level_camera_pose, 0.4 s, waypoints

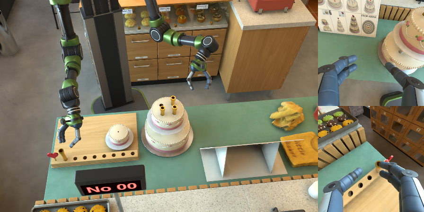R -459 1194 746, -34 70 -62, -87 0 48, 38, tips 0 -28 145, 12 27 146, -12 26 146. L 213 1152 1069, 7 74 -66, -99 0 -11, 64, tips 0 41 146, 12 -40 147, -12 -40 147. Base. Camera 2169, -1 78 63, 100 1 0
R385798437466570438413500548038t500500500i500500500m500500500 L553788517507574434401500489064t500500500i500500500m500500500 B500500500

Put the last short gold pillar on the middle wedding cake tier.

R377804434463570439414500551037
